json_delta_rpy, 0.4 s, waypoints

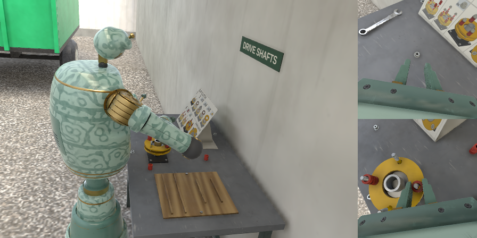R 404 27 111, 43 42 -80, 70 -71 0, 23. L 454 363 113, 67 20 -71, 29 -96 0, 33. Base. Camera -343 -1187 890, 51 76 -40, 85 -51 10

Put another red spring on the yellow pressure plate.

{"right": {"position": {"x": 0.2, "y": -0.2, "z": 6.9}, "rotation": {"roll": -0.1, "pitch": 0.2, "yaw": 0.0}, "grip": 0.35}, "left": {"position": {"x": 0.1, "y": -0.2, "z": 0.0}}}
